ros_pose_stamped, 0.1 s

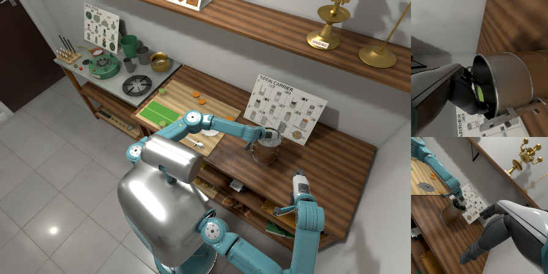R 382 -360 417, 23 13 -97, 84 48 26, 96, tips 15 -12 123, 21 106 124, 4 106 125. L 683 -78 185, 60 37 -71, -52 85 0, 27, tips 15 -17 124, 15 -75 125, 6 -44 65. Base. Camera -68 -402 1296, 37 42 -83, 70 -71 -5
right_pose: {position: {x: 0.3816, y: -0.3605, z: 0.4171}, orientation: {x: 0.496, y: 0.858, z: 0.113, w: 0.068}}
right_gripper: {position: 0.0960}
right_thumb: {thumb_x: 0.0150, thumb_y: -0.0120, thumb_z: 0.1231}
right_index: {index_x: 0.0212, index_y: 0.1056, index_z: 0.1243}
right_middle: {middle_x: 0.0041, middle_y: 0.1063, middle_z: 0.1253}
left_pose: {position: {x: 0.6827, y: -0.0775, z: 0.1852}, orientation: {x: -0.251, y: 0.890, z: 0.102, w: 0.367}}
left_gripper: {position: 0.0269}
left_thumb: {thumb_x: 0.0152, thumb_y: -0.0174, thumb_z: 0.1243}
left_index: {index_x: 0.0151, index_y: -0.0747, index_z: 0.1252}
left_middle: {middle_x: 0.0062, middle_y: -0.0440, middle_z: 0.0654}
base: {forward: 0.0000, left: 0.0000, turn_left: 0.000}

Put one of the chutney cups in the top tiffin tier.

right_pose: {position: {x: 0.3812, y: -0.3603, z: 0.4174}, orientation: {x: 0.496, y: 0.858, z: 0.113, w: 0.068}}
left_pose: {position: {x: 0.6817, y: -0.0773, z: 0.1702}, orientation: {x: -0.251, y: 0.890, z: 0.102, w: 0.367}}
left_gripper: {position: 0.0119}
left_thumb: {thumb_x: 0.0152, thumb_y: -0.0237, thumb_z: 0.1235}
left_index: {index_x: 0.0158, index_y: -0.0677, index_z: 0.1242}
base: {forward: 0.0002, left: -0.0001, turn_left: 0.000}
